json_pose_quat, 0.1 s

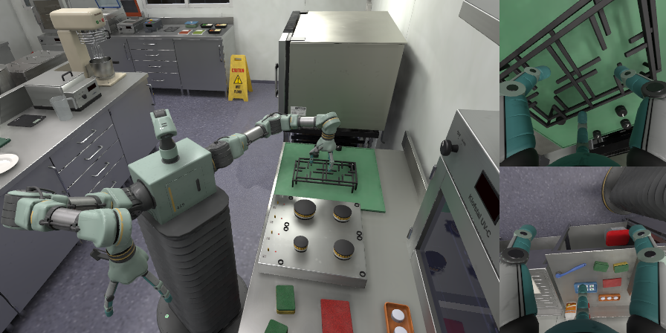R 416 -345 353, 0 0 -100, 0 100 0, 142, tips 0 -82 147, 71 41 147, -71 41 147. L 243 715 110, -3 -2 -100, -82 -57 4, 106, tips 0 61 147, 53 -31 146, -52 -31 147. Base. Camera 969 -428 1080, -60 53 -60, 68 73 -5
{"right": {"position": [0.416, -0.345, 0.353], "rotation": [0.000, -0.001, -1.000, 0.000], "gripper": 0.142, "thumb": [0.000, -0.082, 0.147], "index": [0.071, 0.041, 0.147], "middle": [-0.071, 0.041, 0.147]}, "left": {"position": [0.243, 0.715, 0.110], "rotation": [0.016, 0.886, -0.463, -0.008], "gripper": 0.106, "thumb": [0.000, 0.061, 0.147], "index": [0.053, -0.031, 0.146], "middle": [-0.052, -0.031, 0.147]}, "base": [0.000, 0.000, 0.000]}

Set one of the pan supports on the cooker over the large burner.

{"right": {"rotation": [0.000, -0.001, -1.000, -0.001]}, "left": {"position": [0.245, 0.715, 0.104], "gripper": 0.105, "thumb": [0.000, 0.060, 0.147], "index": [0.052, -0.031, 0.146], "middle": [-0.053, -0.031, 0.147]}}
